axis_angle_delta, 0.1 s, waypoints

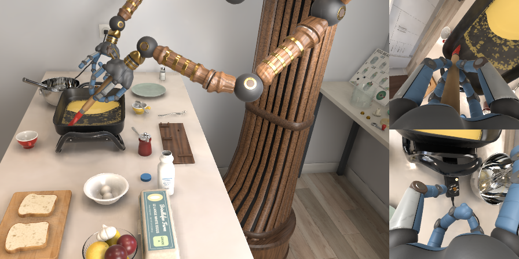R 576 -682 138, 46 10 -88, 20 -98 0, 55, tips 0 -37 179, 141 0 160, 0 38 178, 26 0 113. L 818 -273 238, 58 -39 -71, -59 -80 -4, 20, tips 0 20 178, 20 1 179, 0 -20 178, -19 0 177. Base. Camera 1450 920 844, -62 -61 -49, -73 68 8

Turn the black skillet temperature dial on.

right position: 0.0 0.0 0.0; rotation: -0.04 0.09 1.00 0.8; gripper: 5.6; thumb: 0.0 -0.1 0.0; index: -0.1 0.0 0.0; middle: 0.0 0.1 0.0; ring: 0.0 0.0 0.0
left position: 0.3 0.0 -0.6; rotation: 0.77 0.18 0.61 0.4; gripper: 0.5; thumb: -0.2 -1.7 -0.9; index: -3.0 0.0 -1.9; middle: 0.1 2.8 -1.8; ring: 2.8 -0.1 -1.8
base: 0.0 0.0 0.0
